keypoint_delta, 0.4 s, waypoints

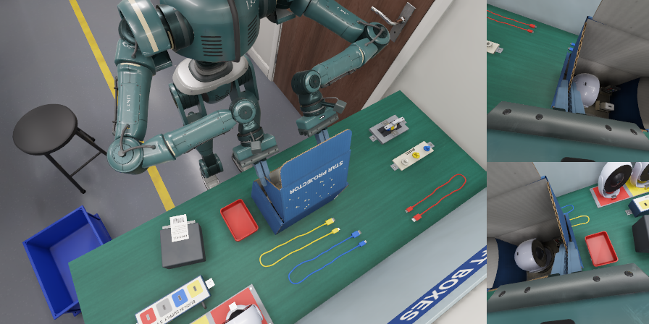R 74 695 282, 32 71 -62, -90 2 -44, 3. L 259 695 386, 39 71 -59, -82 -2 -57, 3. Base. Camera 897, 2 90 44, 100 -2 0

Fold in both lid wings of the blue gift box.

R496525506502499500494499496 L495525506500498497507498502 B500500500
